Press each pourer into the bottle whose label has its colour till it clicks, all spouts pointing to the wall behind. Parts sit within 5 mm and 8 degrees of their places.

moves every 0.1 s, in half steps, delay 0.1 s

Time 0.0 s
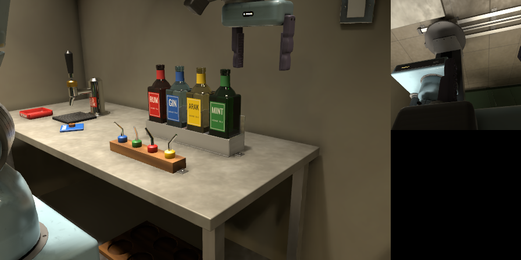C516 R519509385500600500575500434072e446430363

hold
B500505500
B500517500
B500532499
B500544498
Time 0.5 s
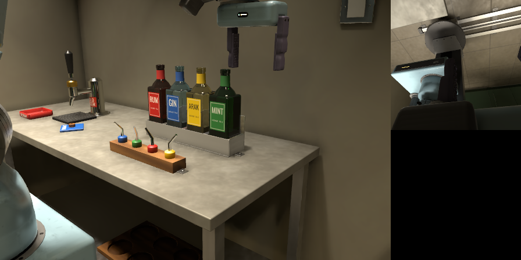C516 R516509388500600500575500434072e444430365

B500549498
B500547499
B500537500
B500522500
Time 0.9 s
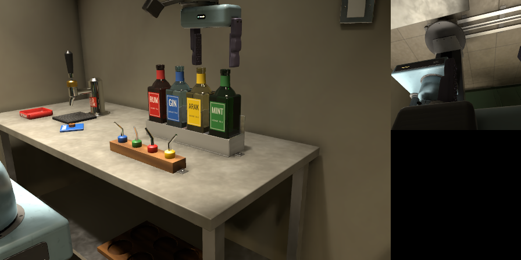C516 R500509402500600500575500434072e429430378

hold
hold
hold
hold
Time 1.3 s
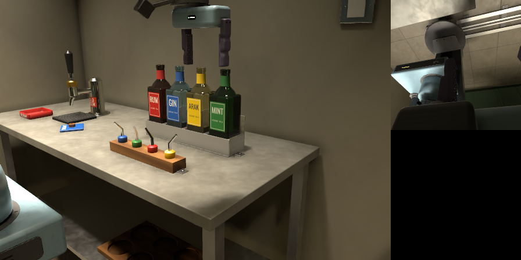C516 R498509403500600500575500434072e425430381

hold
hold
R495504512500500500474
R491508526500502500500
R484516544500506500500
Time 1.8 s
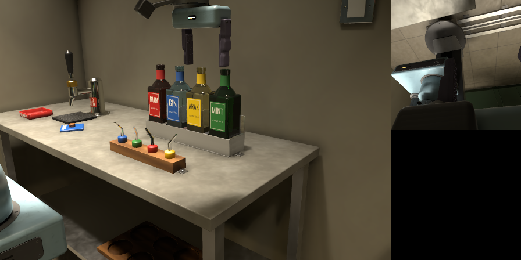C516 R498509404500600500575500434071e425430381

R478524560501514498500
R474530572501522498500
R473536579503530497500
R473540579503534497500
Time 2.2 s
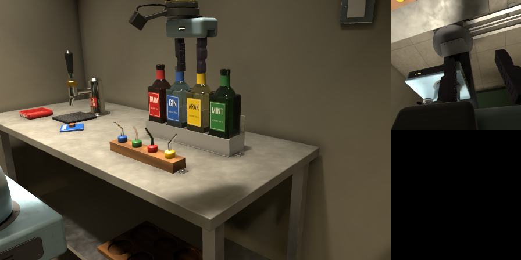C516 R493514417501600501568500427046e426430385

R475540576503536497500
R477544574503536497500
R478546573503534497500
R479550569503534497500
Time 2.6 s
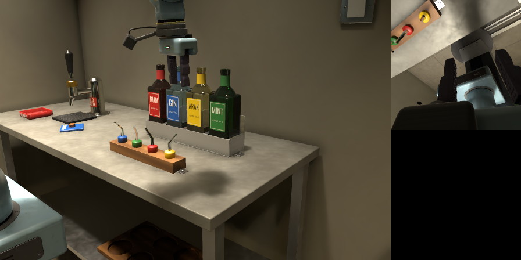C516 R488523434503600502546500411046e428432392

R480554567501536496500
R481558563501536496500
R484562560501534496500
R486568551501530498500
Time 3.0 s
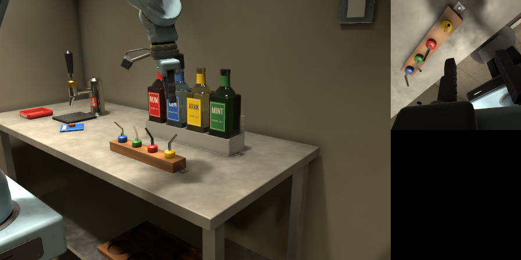C516 R483535448507600501521500402046e431436404

R490570543501526498500
R492564528500516497500
R493554518500508497500
R496540507
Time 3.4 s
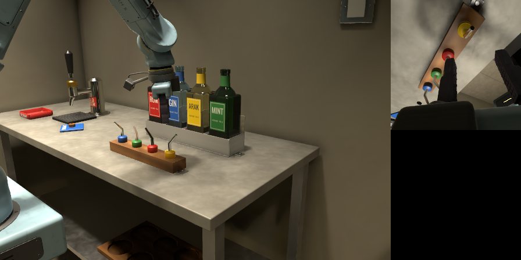C516 R481550458508600500503500400046e434443416

R500526503
R500512500
R500504500
hold
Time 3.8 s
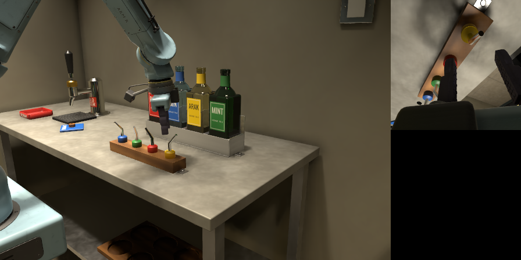C516 R480556459509600500501500400046e436445420

hold
R504514498500502500500
R505530497500506500500
R508546496500508500500
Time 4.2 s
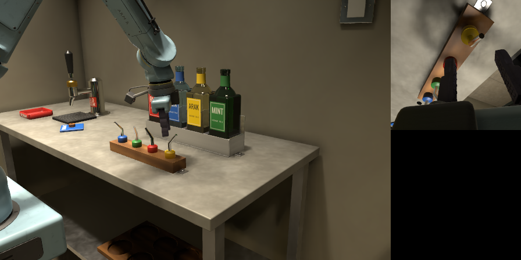C516 R481558458509600500500500400046e437446421

R508554494500506500500
R506554492500504500500
R504546493
R500528494
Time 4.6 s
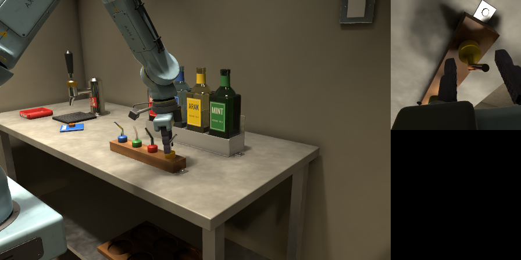C516 R482569457509600499496500400046e441452426

R500516494500500500474
R500506497
hold
hold
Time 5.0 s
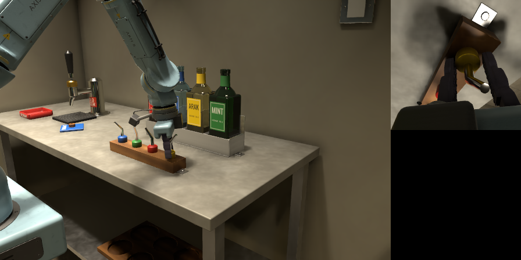C516 R482572456509600500496500400028e443454427

hold
hold
R500498500
R500486500500500500490
R500468500
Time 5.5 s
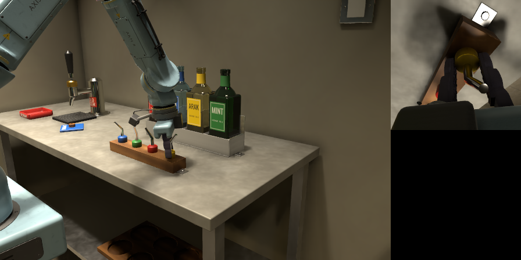C516 R482572456509600500496500400027e443454427

R499442502500494500500
R499422504500486500500
R500400513500468500500
R500388521499448502500
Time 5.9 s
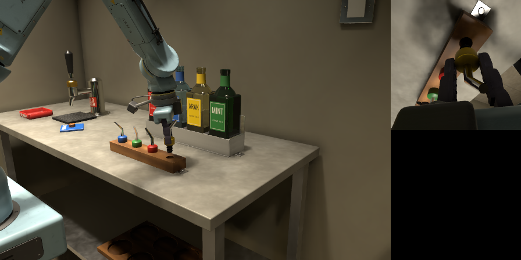C516 R482561457509600500501500400027e439448421

R503384531499436502500
R506388542500432500500
R513394556500430500500
R518400565500428500500
